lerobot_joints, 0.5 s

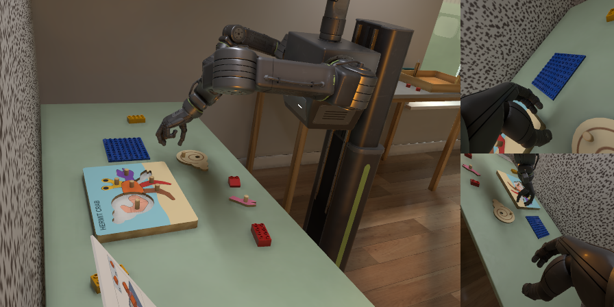R joints 114 122 -103 138 97 -69 -20, 302 -372 182, 2 -3 -100, 81 58 -1, 35, tips 13 15 105, 20 63 105, 6 63 106, -8 33 55, -18 33 50. L joints 97 10 -115 108 49 -71 107, 473 -51 76, 0 0 -100, -100 8 0, 34, tips 12 -16 104, 20 -62 105, 5 -63 105, -8 -34 55, -18 -32 50. Torso joints 634. Base. Camera 587 1044 573, -24 -87 -42, -97 21 12
{"right_j1.pos": 113.7, "right_j2.pos": 121.9, "right_j3.pos": -103.1, "right_j4.pos": 137.6, "right_j5.pos": 97.1, "right_j6.pos": -68.5, "right_j7.pos": -20.2, "right_grip.pos": 44, "right_thumb_x.pos": 12.5, "right_thumb_y.pos": 15.2, "right_thumb_z.pos": 104.7, "right_index_x.pos": 20.2, "right_index_y.pos": 62.9, "right_index_z.pos": 105.2, "right_middle_x.pos": 5.7, "right_middle_y.pos": 63.1, "right_middle_z.pos": 105.8, "right_ring_x.pos": -8.0, "right_ring_y.pos": 33.5, "right_ring_z.pos": 55.4, "right_little_x.pos": -18.3, "right_little_y.pos": 32.6, "right_little_z.pos": 49.6, "left_j1.pos": 96.6, "left_j2.pos": 9.9, "left_j3.pos": -115.4, "left_j4.pos": 107.5, "left_j5.pos": 49.5, "left_j6.pos": -71.0, "left_j7.pos": 107.2, "left_grip.pos": 43, "left_thumb_x.pos": 12.3, "left_thumb_y.pos": -15.7, "left_thumb_z.pos": 104.4, "left_index_x.pos": 20.4, "left_index_y.pos": -62.4, "left_index_z.pos": 104.8, "left_middle_x.pos": 5.4, "left_middle_y.pos": -63.1, "left_middle_z.pos": 105.0, "left_ring_x.pos": -8.3, "left_ring_y.pos": -33.5, "left_ring_z.pos": 55.4, "left_little_x.pos": -18.2, "left_little_y.pos": -32.5, "left_little_z.pos": 50.3, "t1.pos": 633.9, "forward.pos": 0.0, "left.pos": 0.0, "turn_left.pos": 0.0}

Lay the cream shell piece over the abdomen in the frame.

{"right_j1.pos": 113.7, "right_j2.pos": 121.8, "right_j3.pos": -103.1, "right_j4.pos": 137.7, "right_j5.pos": 97.1, "right_j6.pos": -68.5, "right_j7.pos": -20.1, "right_grip.pos": 44, "right_thumb_x.pos": 12.6, "right_thumb_y.pos": 14.6, "right_thumb_z.pos": 104.7, "right_index_x.pos": 20.1, "right_index_y.pos": 62.9, "right_index_z.pos": 105.2, "right_middle_x.pos": 5.7, "right_middle_y.pos": 63.2, "right_middle_z.pos": 105.8, "right_ring_x.pos": -8.1, "right_ring_y.pos": 33.4, "right_ring_z.pos": 55.4, "right_little_x.pos": -18.2, "right_little_y.pos": 32.5, "right_little_z.pos": 49.6, "left_j1.pos": 95.0, "left_j2.pos": 5.1, "left_j3.pos": -114.9, "left_j4.pos": 110.5, "left_j5.pos": 46.7, "left_j6.pos": -71.9, "left_j7.pos": 107.0, "left_grip.pos": 43, "left_thumb_x.pos": 12.5, "left_thumb_y.pos": -15.6, "left_thumb_z.pos": 104.4, "left_index_x.pos": 20.4, "left_index_y.pos": -63.3, "left_index_z.pos": 104.8, "left_middle_x.pos": 5.4, "left_middle_y.pos": -63.0, "left_middle_z.pos": 104.9, "left_ring_x.pos": -8.3, "left_ring_y.pos": -33.6, "left_ring_z.pos": 54.8, "left_little_x.pos": -18.1, "left_little_y.pos": -32.4, "left_little_z.pos": 50.3, "t1.pos": 633.7, "forward.pos": 0.0, "left.pos": 0.0, "turn_left.pos": 0.0}
